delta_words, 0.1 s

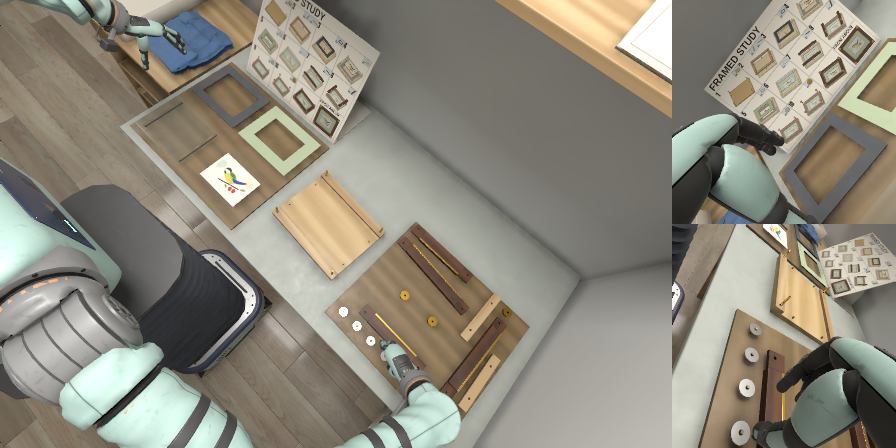R 184 781 -31, 0 100 0, -29 0 96, 20, tips 12 16 104, 13 62 105, 5 36 62. L -375 626 663, 1 100 0, -78 0 -63, 81, tips 13 10 103, 18 -89 104, 3 -89 105. Base. Camera 871, 8 93 35, 100 -8 0

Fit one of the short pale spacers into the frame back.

R left 1 up 1 away 2 tipaway 0 close 1t500500500i500500500m500500500 L left 1 down 1 away 2 tipaway 0 B499493505
